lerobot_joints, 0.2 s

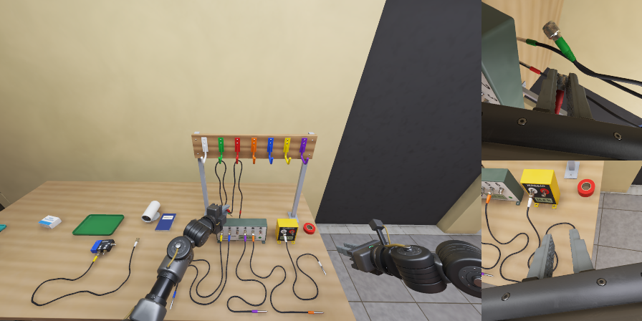R joints 59 75 -84 129 -26 -37 -84, 492 -347 229, 67 23 -71, 33 -94 0, 22. L joints 24 -1 -14 75 -18 -25 -72, 720 64 170, 84 -45 -31, 35 1 94, 14. Torso joints 868. Base. Head 0 31. Camera 140 0 787, 85 0 -52, 0 -100 0
{"right_j1.pos": 58.9, "right_j2.pos": 75.3, "right_j3.pos": -84.3, "right_j4.pos": 128.6, "right_j5.pos": -26.3, "right_j6.pos": -36.5, "right_j7.pos": -83.9, "right_grip.pos": 20, "left_j1.pos": 23.9, "left_j2.pos": -0.7, "left_j3.pos": -13.6, "left_j4.pos": 75.5, "left_j5.pos": -17.7, "left_j6.pos": -25.4, "left_j7.pos": -72.3, "left_grip.pos": 13, "t1.pos": 868.1, "forward.pos": 0.0, "left.pos": 0.0, "turn_left.pos": 0.0, "pan.pos": 0.0, "tilt.pos": 31.4}

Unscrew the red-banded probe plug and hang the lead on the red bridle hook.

{"right_j1.pos": 58.9, "right_j2.pos": 75.3, "right_j3.pos": -84.3, "right_j4.pos": 128.6, "right_j5.pos": -26.3, "right_j6.pos": -36.6, "right_j7.pos": -83.9, "right_grip.pos": 20, "left_j1.pos": 24.2, "left_j2.pos": -0.7, "left_j3.pos": -13.6, "left_j4.pos": 75.0, "left_j5.pos": -17.8, "left_j6.pos": -25.2, "left_j7.pos": -72.3, "left_grip.pos": 0, "t1.pos": 868.1, "forward.pos": 0.0, "left.pos": 0.0, "turn_left.pos": 0.0, "pan.pos": -0.2, "tilt.pos": 31.6}
